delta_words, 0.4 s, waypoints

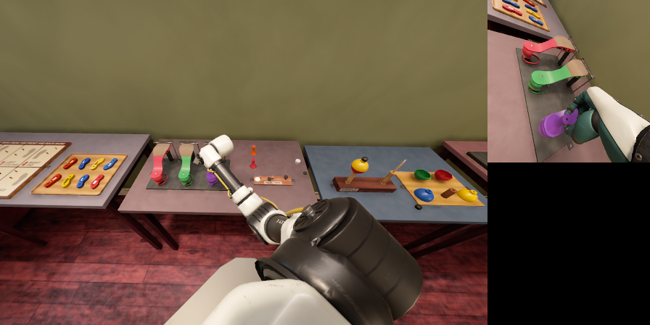R -165 610 546, -1 100 0, -66 -1 75, 4, tips 7 34 123, 18 59 125, 7 45 63, -10 43 56, -22 42 51. Base. Head -44 46. Camera 758, 0 73 69, 100 0 0

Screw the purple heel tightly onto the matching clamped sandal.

R right 1 tipaway 0 open 22t508484501i498514500m500499506r500498506l500499503 B500500500 E500500
